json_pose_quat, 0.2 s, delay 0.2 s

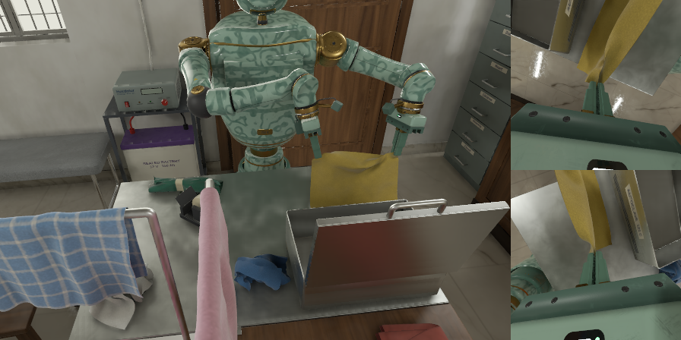R 462 145 184, 22 24 -94, 97 -9 21, 2. L 465 381 185, 20 -13 -97, -96 -24 -16, 2. Base. Camera 1332 -43 769, -81 0 -59, 2 100 -3
{"right": {"position": [0.462, 0.145, 0.184], "rotation": [0.013, -0.718, -0.676, -0.167], "gripper": 0.002}, "left": {"position": [0.465, 0.381, 0.185], "rotation": [0.008, -0.779, 0.616, -0.119], "gripper": 0.002}, "base": [0.000, 0.000, 0.000]}

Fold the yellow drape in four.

{"right": {"position": [0.424, 0.144, 0.150], "rotation": [0.027, -0.716, -0.682, -0.145], "gripper": 0.003}, "left": {"position": [0.427, 0.381, 0.150], "rotation": [-0.006, -0.763, 0.639, -0.098], "gripper": 0.003}}
